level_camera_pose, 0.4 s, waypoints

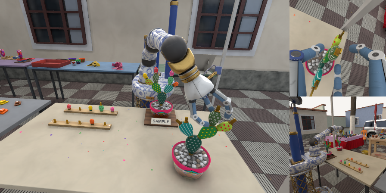R 233 244 399, 59 80 -15, -22 -2 -98, 61, tips 0 -42 147, 32 19 146, -32 18 147. Base. Camera 506, 1 41 91, 100 -2 0
R558561350559580485478498402061t500500500i500500500m500500500 B500500500

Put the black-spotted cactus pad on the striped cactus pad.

R547553356558580486479498402060t500504500
